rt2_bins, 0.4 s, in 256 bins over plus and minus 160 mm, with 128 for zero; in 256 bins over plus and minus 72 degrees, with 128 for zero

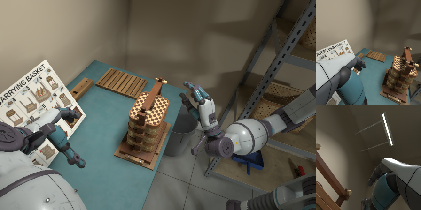R 489 -207 268, 80 -59 8, -4 8 100, 24, tips 21 27 153, 22 89 154, 9 55 93. L 743 133 255, -47 -35 -81, -61 80 0, 119, tips 21 26 145, 30 -142 146, 5 -143 148. Base. Camera 487 456 795, 10 -71 -69, -95 -28 15

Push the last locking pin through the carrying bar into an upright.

0 90 131 148 128 130 127 173 128 124 128 128 132 128 128 128 128 128 128 128 128 128 128 0 128 128 128 128 128 128 128 128 128 128 128 128
